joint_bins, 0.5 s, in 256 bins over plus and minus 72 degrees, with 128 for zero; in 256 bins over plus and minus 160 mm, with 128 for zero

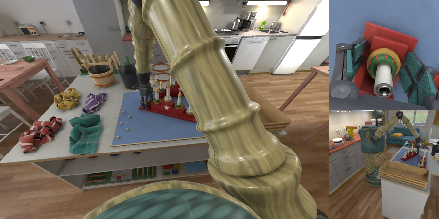R joints 136 -11 -1 97 14 -40 124, 786 -137 48, 0 0 -100, 79 -62 0, 73. Torso joints 558. Base. Head -20 43. Camera 128 -29 592, 69 -25 -68, -34 -94 0

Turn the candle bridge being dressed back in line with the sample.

128 128 128 128 128 128 128 117 128 128 128 128 128 128
